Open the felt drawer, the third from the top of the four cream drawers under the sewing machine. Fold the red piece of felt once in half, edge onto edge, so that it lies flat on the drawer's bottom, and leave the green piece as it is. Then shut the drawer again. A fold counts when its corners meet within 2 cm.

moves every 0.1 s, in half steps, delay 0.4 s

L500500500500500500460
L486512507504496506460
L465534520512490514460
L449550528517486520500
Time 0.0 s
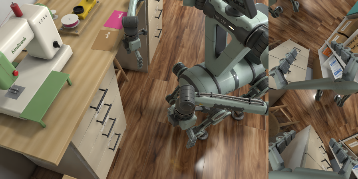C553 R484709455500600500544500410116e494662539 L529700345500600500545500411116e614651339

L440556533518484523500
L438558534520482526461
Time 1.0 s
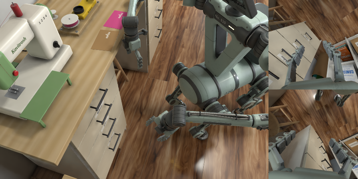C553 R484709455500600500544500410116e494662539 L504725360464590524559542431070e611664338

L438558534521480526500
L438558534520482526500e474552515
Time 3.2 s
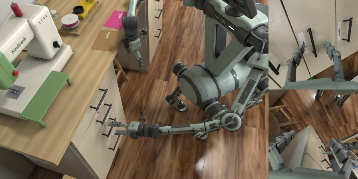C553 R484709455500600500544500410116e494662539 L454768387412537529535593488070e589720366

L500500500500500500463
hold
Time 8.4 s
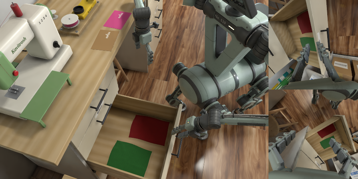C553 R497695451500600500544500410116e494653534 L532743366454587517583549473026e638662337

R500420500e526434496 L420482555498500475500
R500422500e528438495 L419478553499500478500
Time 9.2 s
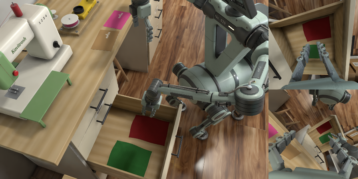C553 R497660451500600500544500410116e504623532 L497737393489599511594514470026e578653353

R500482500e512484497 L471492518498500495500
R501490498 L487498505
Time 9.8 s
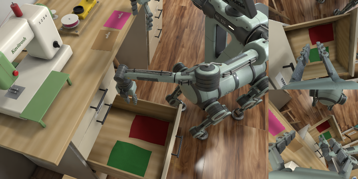C553 R497646451500600500544500410116e511612531 L479732406509599509595494470026e553656378

R500508500e499506502 L500508500e501514498
R499520502e502518501 L500520500e501526498
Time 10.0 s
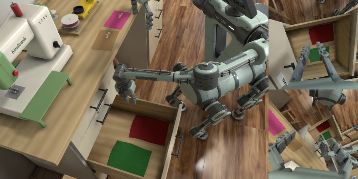C553 R497646451500600500544500410116e511612530 L478732407509599509595494470026e553656379

R500532500e502534501 L501532498e500534500
R500542500e500544500 L500542500e500542500
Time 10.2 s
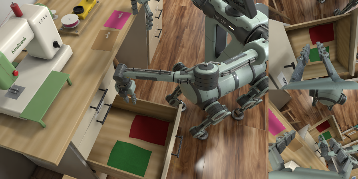C553 R497646451500600500544500410116e511612530 L478732407509599509595494470026e553656379

R500552500e497546501 L500550500e499548502
R500554500e497546503 L500554500e497550501
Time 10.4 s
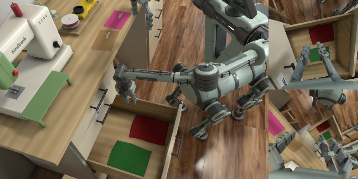C553 R497647451500600500544500410116e511612531 L478733407509599509595494470026e553657378

R500546500e497544501 L500548500e499544502
R500540500e500542500 L500540500e499540502
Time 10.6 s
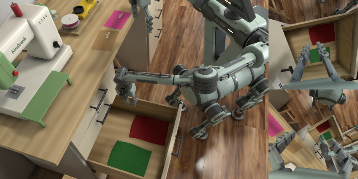C553 R497651451500600500544500410116e511616531 L478737407509599509595494470026e553661378

R500542500e500542500 L500540500e500542500
R500542500e500542500 L500542500e500542500
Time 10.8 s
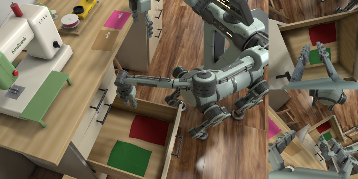C553 R497656451500600500544500410116e511621531 L478742407509599509595494470026e553666378

R500542500e500542500 L500542500e500542500
R500540500e500542500 L500540500e500542500
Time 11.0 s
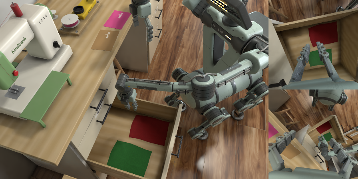C553 R497662451500600500544500410116e511626531 L478748407509599509595494471026e553671378

R500538500e500540500 L500538500e500540500
R500538500e500538500 L500538500e500540500
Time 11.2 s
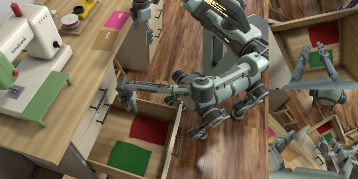C553 R497667451500600500544500410116e511631531 L478753407509599509595494470026e553676378

R500536500e500538500 L500538500e500538500
R500530500e503534497 L501530498e500534500
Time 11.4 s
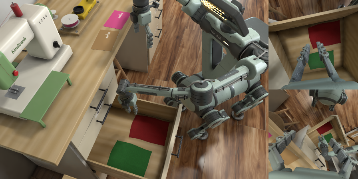C553 R497672451500600500544500410116e511636531 L478758407509599509595494470026e553681378

R500516500e503524497 L500516500e500520500
hold
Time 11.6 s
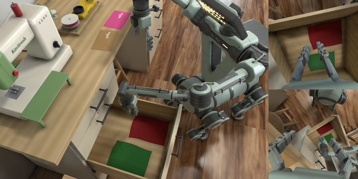C553 R497676451500600500544500410116e511640531 L478762407509599509595494470026e553685378

L500498500
hold
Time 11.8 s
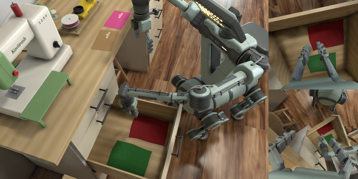C553 R497679451500600500544500410116e511644531 L478765407509599509595494471026e553690378

hold
L500502500
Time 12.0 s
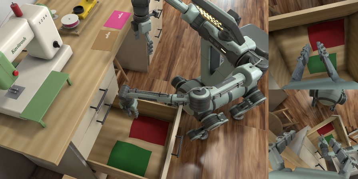C553 R497681451500600500544500410116e511647531 L478767407509599509595494471026e553692378

L498514499
L496536500
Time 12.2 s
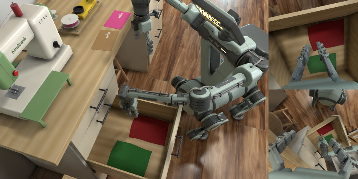C553 R497681451500600500544500410116e511647530 L478767407509599509595494470026e553692378

L491560501499498497500
L488578502496498498500
L488584502
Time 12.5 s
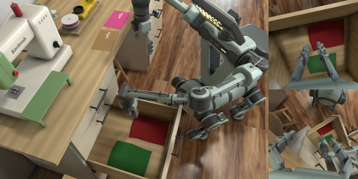C553 R497681451500600500544500410116e511647531 L478767407509599509595494471026e553692378

L491582501497500501500e485544526
L496572500
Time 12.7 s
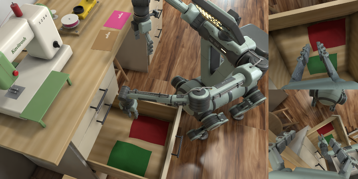C553 R497681451500600500544500410116e511647531 L477771407509599509595494471026e552694379

L497554501
L498538499
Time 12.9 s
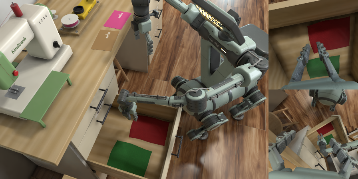C553 R497681451500600500544500410116e511647531 L476779407510599508596493471026e551700382

L500524500
L500514500
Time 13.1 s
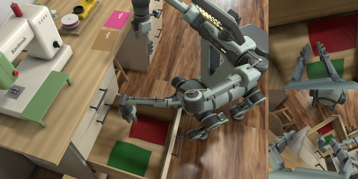C553 R497681451500600500544500410116e511647531 L475788407510599507596492472026e549705385

hold
hold
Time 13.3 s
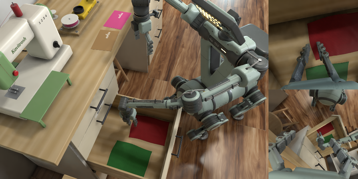C553 R497681451500600500544500410116e511647531 L475795407510599507596493472026e548709386

L502504501500500500490
L502504501500500500490
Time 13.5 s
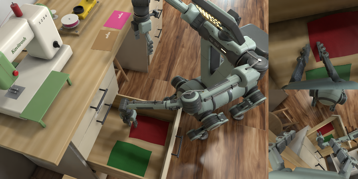C553 R497681451500600500544500410116e511647531 L475798407510599507596493472026e548711387

L500504500500500500490
L500504500501500498490
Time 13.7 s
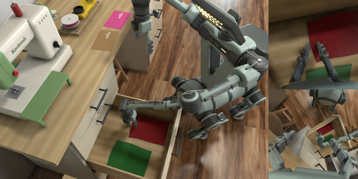C553 R497681451500600500544500410116e511647531 L475798407509599507596493472026e548711387

L500504500500500500492
L500504500500500500492
